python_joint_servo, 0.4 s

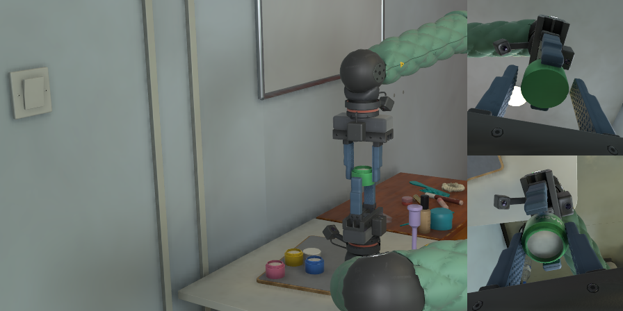R joints 126 -7 -99 83 -53 82 -17, 590 361 315, 0 0 -100, -98 -21 0, 45. L joints 95 68 -116 125 -102 -109 110, 590 360 305, 0 0 100, -21 98 0, 60. Torso joints 490. Camera -226 1612 717, 67 -71 -23, -74 -68 -4
right.servo_j([2.192, -0.123, -1.732, 1.457, -0.931, 1.428, -0.296])
right.gripper.move(0.045)
left.servo_j([1.653, 1.193, -2.029, 2.174, -1.779, -1.902, 1.920])
left.gripper.move(0.060)
torso.move(0.490)

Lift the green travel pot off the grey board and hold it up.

right.servo_j([2.193, -0.120, -1.732, 1.460, -0.931, 1.428, -0.295])
right.gripper.move(0.042)
